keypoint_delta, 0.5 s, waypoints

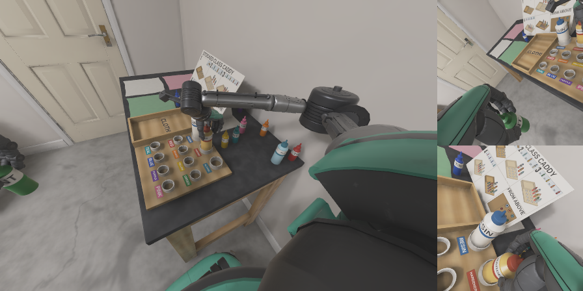R -23 372 431, 2 100 0, 40 -1 91, 40, tips 14 18 124, 21 73 125, 4 73 125, -12 67 122, -28 69 109. L -362 239 144, 0 100 1, 16 1 -99, 24, tips 15 -26 125, 21 -64 126, 4 -65 125, -12 -59 122, -28 -61 109. Base. Head -35 40. Camera 485, 5 71 70, 100 -7 0

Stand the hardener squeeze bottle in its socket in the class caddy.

R500502500498499496501499504t500499500i500502500m500502500r500501500l500501500 L500500500498500515503500485t501495499i499503499m500502499r500500500l500500500 B500500500
